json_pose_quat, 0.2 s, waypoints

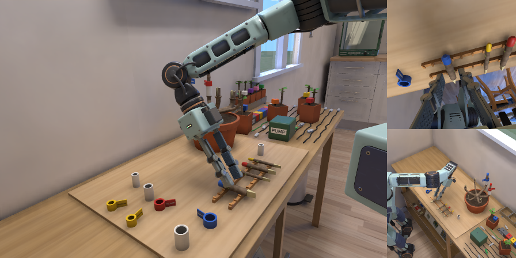R 405 118 64, -49 -26 -83, 46 -89 0, 34. Camera -50 416 376, 86 -38 -33, -42 -91 -4
{"arm": {"position": [0.405, 0.118, 0.064], "rotation": [0.070, 0.929, 0.227, -0.283], "gripper": 0.034}}

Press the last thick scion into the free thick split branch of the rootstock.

{"arm": {"position": [0.405, 0.118, 0.045], "rotation": [0.071, 0.929, 0.228, -0.283]}}
